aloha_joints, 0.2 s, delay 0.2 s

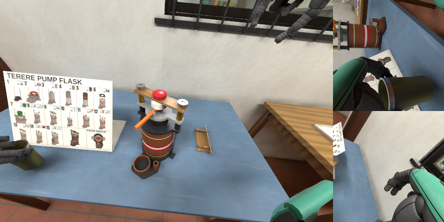R joints 141 88 -76 99 118 -85 -11, 432 -371 468, 28 20 -94, 77 54 35, 55, tips 15 12 124, 24 81 125, 6 82 125, -10 40 66, -21 39 60. L joints 64 87 -59 97 138 -62 -132, 511 344 106, 60 -24 -77, 37 93 0, 56, tips 15 -10 124, 24 -81 125, 6 -81 125, -9 -40 59, -21 -40 54. Torso joints 160. Base. Head -19 27. Camera 191 -29 469, 71 -29 -64, -31 -95 8
[1.125, 1.515, -1.034, 1.700, 2.410, -1.088, -2.312, 0.58, 0.015, -0.010, 0.124, 0.024, -0.081, 0.125, 0.006, -0.081, 0.125, -0.009, -0.040, 0.059, -0.021, -0.040, 0.054, 2.462, 1.540, -1.321, 1.731, 2.061, -1.479, -0.190, 0.57, 0.015, 0.012, 0.124, 0.024, 0.081, 0.125, 0.006, 0.082, 0.125, -0.010, 0.040, 0.066, -0.021, 0.039, 0.060, 0.160, 0.000, 0.000, 0.000, -0.327, 0.474]

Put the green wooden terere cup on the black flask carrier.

[1.141, 1.522, -1.013, 1.707, 2.406, -1.112, -2.281, 0.43, 0.016, -0.034, 0.121, 0.023, -0.070, 0.124, 0.006, -0.069, 0.123, -0.010, -0.042, 0.056, -0.021, -0.042, 0.051, 2.462, 1.540, -1.321, 1.732, 2.061, -1.479, -0.190, 0.57, 0.015, 0.012, 0.124, 0.023, 0.081, 0.125, 0.005, 0.082, 0.125, -0.010, 0.040, 0.066, -0.021, 0.039, 0.060, 0.160, 0.000, 0.000, 0.000, -0.326, 0.474]
